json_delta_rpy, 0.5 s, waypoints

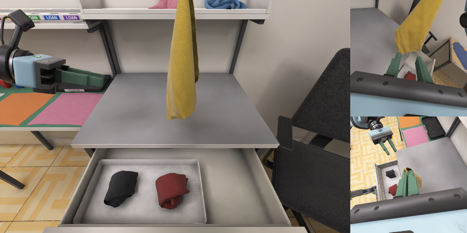R 601 -36 539, 15 70 -70, 99 -11 10, 2. L 550 182 363, 27 -89 -36, -90 -37 25, 34. Base. Head 0 42. Camera 242 0 524, 74 0 -67, 0 -100 0

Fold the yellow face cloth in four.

{"right": {"position": {"x": 0.0, "y": 1.1, "z": 0.2}, "grip": 0.00}, "left": {"position": {"x": -12.1, "y": -2.7, "z": -28.1}, "rotation": {"roll": -4.2, "pitch": -14.2, "yaw": -7.7}}}
